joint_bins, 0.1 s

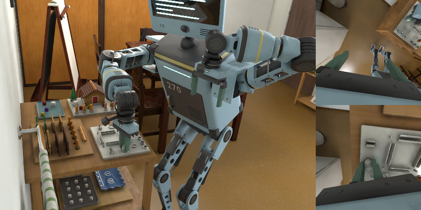R joints 119 -3 -101 70 97 -81 74, 510 77 33, 0 0 -100, -2 -100 0, 22. L joints 23 126 35 126 -44 89 -132, 316 295 290, 0 0 -100, 0 -100 0, 110. Torso joints 417. Base. Camera 1170 905 740, -64 -64 -43, -73 68 8

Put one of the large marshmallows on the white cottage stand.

128 128 128 128 128 128 128 81 128 128 128 128 128 128 128 255 128 128 128 128
